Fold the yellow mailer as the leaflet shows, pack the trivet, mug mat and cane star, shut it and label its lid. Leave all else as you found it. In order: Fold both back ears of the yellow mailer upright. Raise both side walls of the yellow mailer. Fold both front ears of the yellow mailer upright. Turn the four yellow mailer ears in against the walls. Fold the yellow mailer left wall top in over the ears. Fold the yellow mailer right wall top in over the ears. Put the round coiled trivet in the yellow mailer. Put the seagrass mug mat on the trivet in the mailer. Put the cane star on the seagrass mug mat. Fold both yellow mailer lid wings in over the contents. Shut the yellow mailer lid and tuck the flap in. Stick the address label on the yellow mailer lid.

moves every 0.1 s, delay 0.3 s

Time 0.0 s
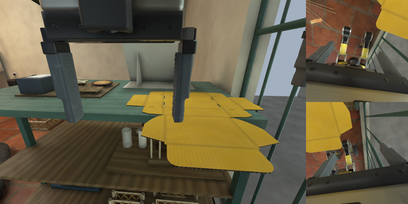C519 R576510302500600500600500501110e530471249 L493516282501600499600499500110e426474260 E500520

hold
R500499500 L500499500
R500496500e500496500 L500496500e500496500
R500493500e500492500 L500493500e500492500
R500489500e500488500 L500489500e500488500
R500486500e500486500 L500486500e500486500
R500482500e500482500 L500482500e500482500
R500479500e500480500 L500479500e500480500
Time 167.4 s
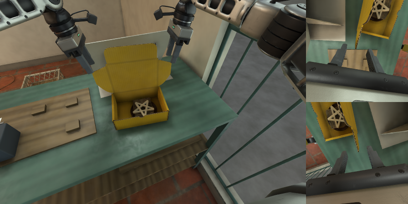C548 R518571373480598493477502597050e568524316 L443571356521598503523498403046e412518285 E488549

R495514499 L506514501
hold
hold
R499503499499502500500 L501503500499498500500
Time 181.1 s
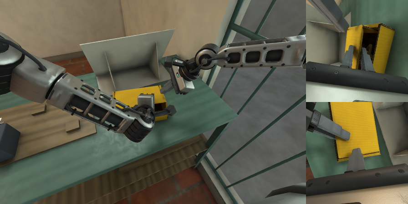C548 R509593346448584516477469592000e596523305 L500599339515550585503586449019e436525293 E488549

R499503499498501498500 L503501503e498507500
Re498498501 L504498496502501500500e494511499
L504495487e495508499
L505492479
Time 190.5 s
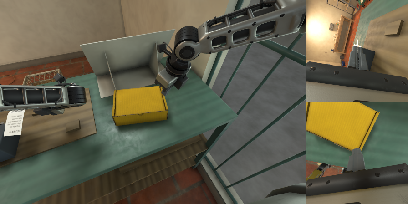C548 R510586340481596520565498576000e584505309 L391588326404525509527595515000e402533280 E488549

R490498508503484501500 L561499514504524499500e524498514
R490499508502484501500 L561499513504523499500
R489498507502485501500 L561499513504523499500
R490498507503485501500 L562499512504523498500
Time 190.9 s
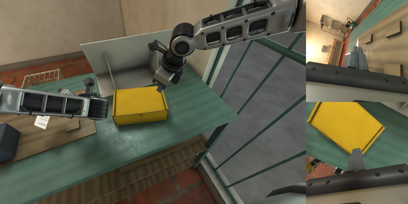C548 R506586343476595518546495589000e582507310 L417588331413525543532594511000e411532285 E488549

R490498507503484501500 L562498512504523498500e530498511
R490498507503484501500 L563498512504523499500e530497510
R490499507502484500500 L563498512505524499500e529499508
R490499507502485500500 L563499511505524499500e529498507
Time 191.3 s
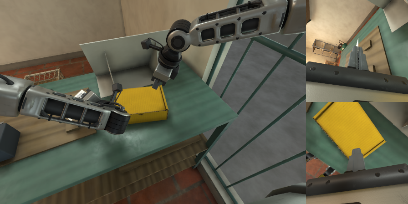C548 R501585346471594515525492597000e580510311 L443587337434523571537593505000e423532290 E488549

R490498507503485501500 L563498510504524499500e527498505
R490498507503484501500 L564497510504523499500e527497504
R490498507502485501500 L560498508504522499500e522502502
R494500504501491501500 L537500505502514499500e511503501
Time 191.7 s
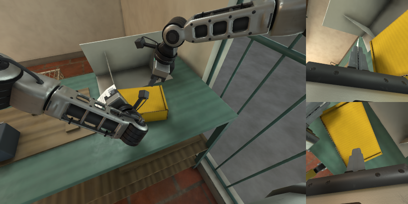C548 R497584349467594511502489599000e577512313 L470586342463518591539592498000e435531293 E488549

L512499502e502501500
L501499500500501500500e499500500
Le499500500
hold
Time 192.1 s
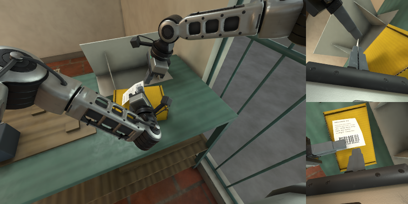C548 R494583351464593507485486598000e575514314 L490585345486514598539592492000e441532294 E488549

hold
hold
R486504499 L503508501500501498500
R472509497e474501507 L506516502501501495500e499520497
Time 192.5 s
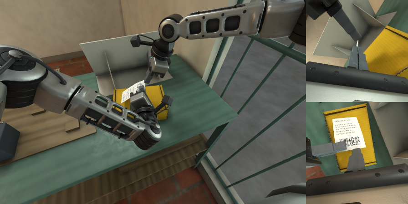C548 R494583351464593508485486598000e575514314 L490585345487514598539592492000e441532294 E488549

R465511496 L507519501501501494500e498528495
R467511496501501499500 L506518501501501494500e496528494
R471515496 L508518501501501493500e497528493
R475519496500501500500 L508518501501500492500
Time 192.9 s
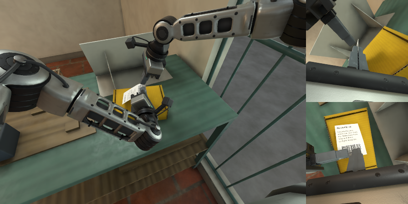C548 R486586350464593507485486598000e567515316 L492590345488514598543590492000e441539292 E488549

R484526498 L508518501501500491500
R493531499 L509517501501501491500
R499529500 L505510501501500494500
R500523500 L502503500
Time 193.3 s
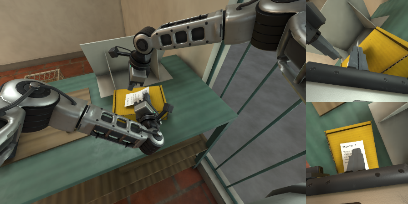C548 R474593349464593508486486598000e556520317 L495598346490514599552585494000e442550290 E488549

R500515500
R500510500 L500500500499500500518
L498497500
L496494500
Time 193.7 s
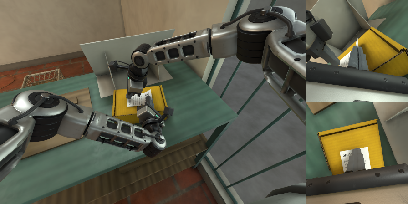C548 R474604349464593508486486598000e555526317 L497601346491513599558581495001e443552289 E488549

L496495495
L499497489
L501497482
R500504500 L502497475
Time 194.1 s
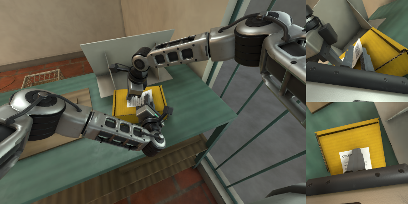C548 R473605349464593508486486598000e555527318 L496600346491514599558581494019e441551290 E488549

R500497500 L503496465e495514494
R503489501 L503494461501500500540e491523489
R518485503e518487499 L501486474501500500540e489517491
R532489504e529489498 L501480490500500500540e489507495
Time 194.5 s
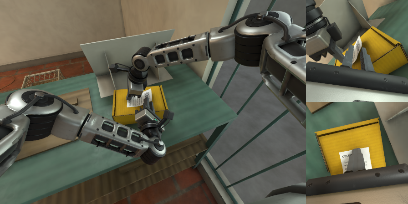C548 R473605349464593508486486598000e555526318 L496598337491514599558581494019e439554288 E488549

R526502503e522498498 L501477500500500500522
R510513501e505507500 L500477501
R500516500e498509501 L499476501
R499512500e497505501 L500477500
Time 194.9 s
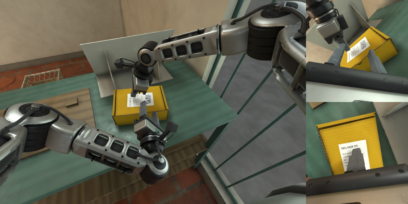C548 R482600350464593509487486598000e563523317 L497592327491514599558581493059e435558286 E488549

R500506500e497503501 L500477500
R500504500 L500479501
R500497500 L499487501
R503490500 L500495500
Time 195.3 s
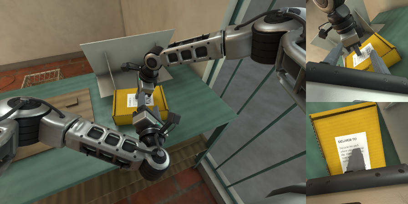C548 R483605350464593509486485598000e562525317 L497582327492514599558581494070e434553288 E488549

R518486502 L500499500
R532489504
R526501504
R509513502
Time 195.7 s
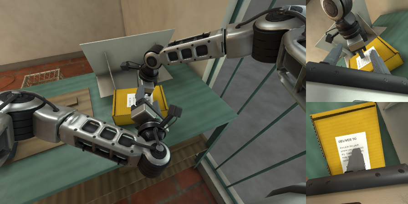C548 R484602350464593508486486598000e566523317 L497577327491514599558581494070e433551288 E488549

R500516500
R499512500e496504502
R500506500e497500501
hold
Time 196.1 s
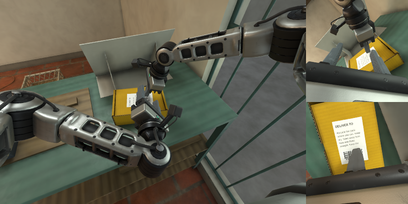C548 R492604351464593508486486598000e571525316 L497577327491514599558581494070e433551288 E488549

hold
hold
hold
hold
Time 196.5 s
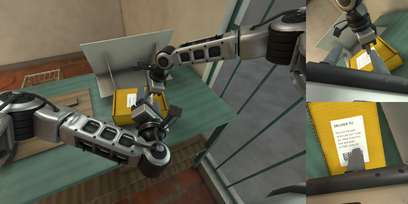C548 R492605352464593509486486598000e570525316 L497577327491514599558581494070e433551289 E488549

hold
L500500502
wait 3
R503487499500500500540 L481501497500506500520
R508470499500500500540 L462501493500512500500
R520465498500500500540 L453500490500515500500e433474483
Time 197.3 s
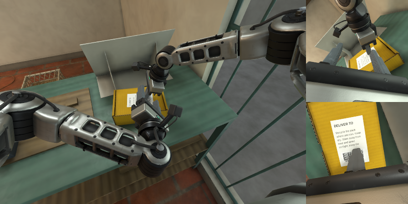C548 R492605352464593509486486598000e570525316 L497577328491514599558581494070e433551289 E488549

R533473495500500500540 L455500489500515500500e436469477
R542480495500500500540 L456500490500515500500e433474463
R542483494500500500521 L455500490500515500500e429484444
R541484494 L454500490500515499500e432489428
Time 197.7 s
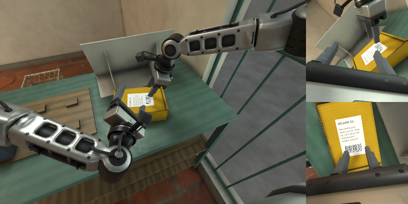C548 R501593350464593509487486598069e581518313 L480577324511513598556581483090e408541282 E488549

R539485494 L458500490500514500500e445493422
R525491496 L474501493500509501500e469495448
R509497499 Le490498481
L499501501500501500500
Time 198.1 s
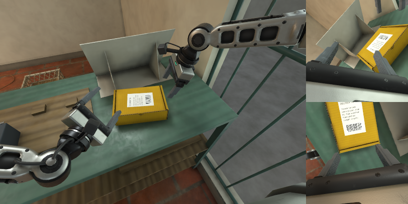C548 R518586348464593509487485598090e596516304 L461577320532513594551581471090e381536254 E488549

hold
hold
hold
R500500500
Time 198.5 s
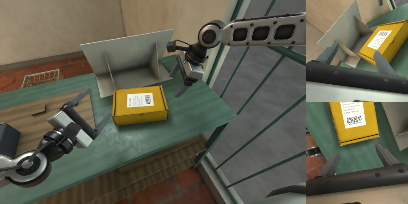C548 R521585348464593509486486598090e598516303 L459577319535513593550581469090e378536248 E488549

R487503499499500499460
R464507498497500497460e467497520
R447510498496500496464e450498527
R441511498496500496500e443499525
R442511497496500496500e440503521
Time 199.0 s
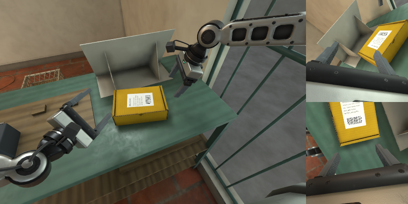C548 R517586347465593508486487598067e591515307 L458577319535513593550581469090e378536249 E488549

R442511497496500496500e439508516
R443514497496500496500e440512510
R446519497496500496500e439517505
R460524498497500497500e451520501
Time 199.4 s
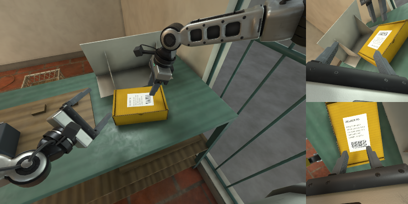C548 R492590346471596501485494599046e566516316 L459577319535513593550581470090e378536249 E488549

R480530499e474520499
R496528501
R501519501
R501510501
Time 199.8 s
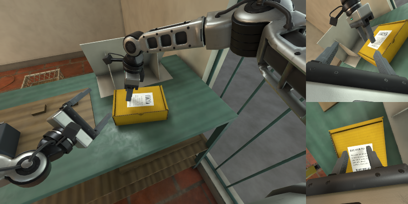C548 R472599345477597496485501599046e546524317 L459577319535513593550581469090e379536249 E488549

R501507500
hold
hold
R504483500
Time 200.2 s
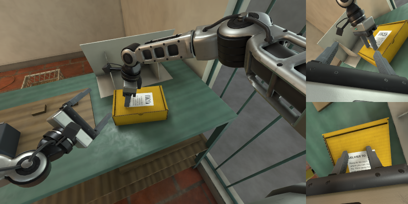C548 R472605346476597497485499599046e546527317 L458577319535513593550581470090e378536249 E488549

R510462500499500500540
R526459502501500502540e535471500
R544474501503500504540e551478498
R554485503504500504511e560484493
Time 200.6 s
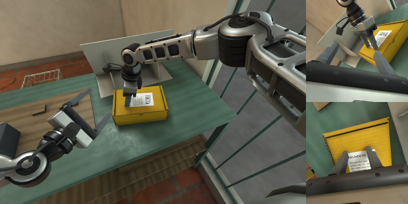C548 R473600345476597497485499599046e549522317 L459577319535513593550581469090e378536248 E488549

R556489503504500504500e559491489
R555490502504500504500e558494484
R556491502503500504500e555497480
R556491503503500504500e554500475
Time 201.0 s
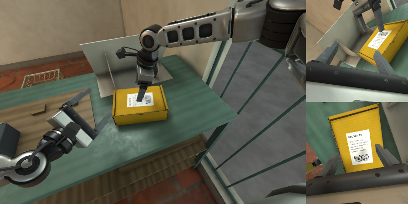C548 R491589346471596502486494599090e572515315 L458577319535513593550581469090e378536248 E488549

R552492502503500504500e547502474
R532495501502499502500e528503483
R511498500e509501494
R500501500500500499500
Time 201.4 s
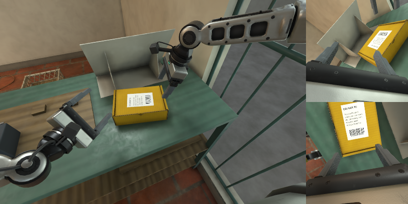C548 R515586347465593507487487598090e595515305 L459577319535513593550581469090e378536249 E488549

hold
R500500500
hold
hold
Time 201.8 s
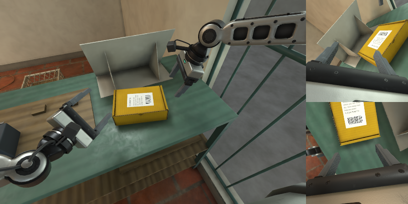C548 R521585347464593508486486598090e598515303 L459577319535513593550581469090e378536249 E488549

R476505497498500498460
R453510492496500497460
R441512490496500496460e449498526
R443511490496500496460e446498522
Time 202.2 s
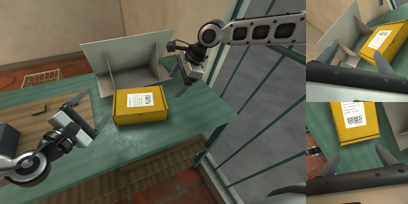C548 R517585347465593507486487598082e594515305 L458577319535513593550581469090e378536249 E488549

R444511489496500496460e444502518
R444512489496500496488e442508514
R446516490496500496500e443511509
R453522491497500497500e447516505
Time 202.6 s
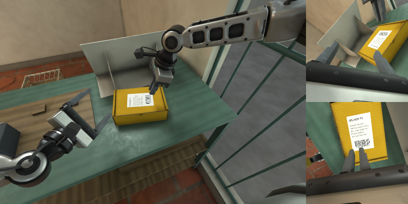C548 R493591343471596501485494599000e572515315 L458577319535513593550581469090e378536249 E488549

R471528495498500498500e466518501
R490531499
R500524501
R501515500
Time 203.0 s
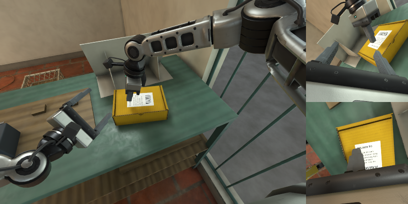C548 R474599339476597496485500599000e551521317 L459577319535513593550581469090e379536249 E488549

hold
R501506500
hold
hold
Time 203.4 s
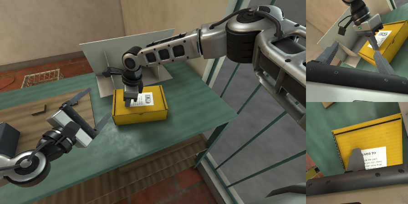C548 R473605339476597497485500599000e549524318 L458576319535513593550581470090e378536249 E488549

R503483500
R509462501500500500540e514477500
R525459506502500502540e533472498
R542474507504500503540e547480496
R552485510504500504540e556488492
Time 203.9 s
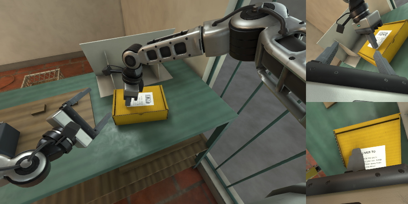C548 R475597339476597497485500599000e552520317 L459577319535513593550581469090e378535248 E488549

R554489510504500504540e556493488
R555490510504500504522e555498484
R554491509503500504500e553500480
R554490510503500504500e549501477
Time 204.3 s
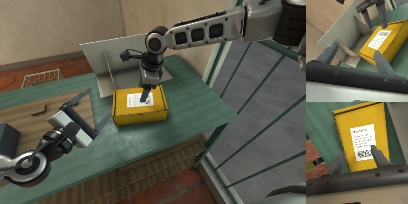C548 R495589343471596503486493599080e574514314 L458577319535513593550581469090e378536248 E488549

R551491509504500504500e543503476
R532495505
R511499502
hold
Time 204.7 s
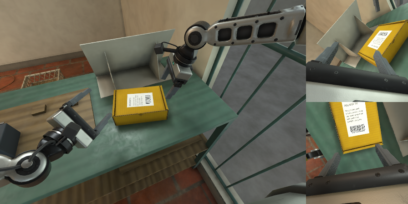C548 R518585347464593508486486598090e596515304 L458577319535513593550581469090e378536249 E488549

hold
hold
hold
hold
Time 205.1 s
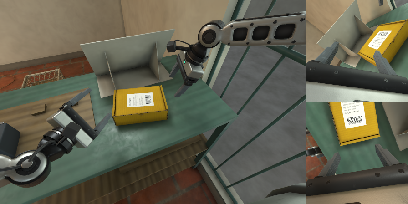C548 R521585348464593508486486598090e598515303 L459577319535513593550581469090e378536249 E488549

hold
hold
hold
hold
